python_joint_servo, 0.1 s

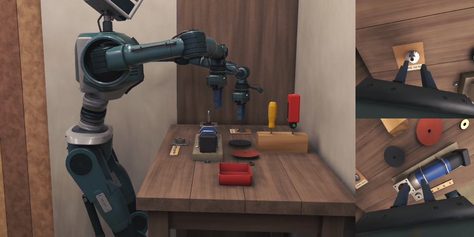R joints 101 16 -100 89 -79 83 -86, 464 -17 181, 0 0 -100, -39 -92 0, 32. L joints 91 28 -113 52 105 -73 -7, 608 267 75, 0 0 -100, -47 -88 0, 32. Torso joints 433. Base. Camera 261 -1748 448, 2 98 -18, 100 -2 0
right.servo_j([1.760, 0.275, -1.753, 1.547, -1.387, 1.443, -1.500])
right.gripper.move(0.032)
left.servo_j([1.587, 0.480, -1.971, 0.899, 1.839, -1.277, -0.116])
left.gripper.move(0.032)
torso.move(0.433)
base.move(0.000, 0.000, 0.000)

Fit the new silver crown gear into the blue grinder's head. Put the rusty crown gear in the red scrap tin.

right.servo_j([1.751, 0.141, -1.736, 1.505, -1.384, 1.433, -1.355])
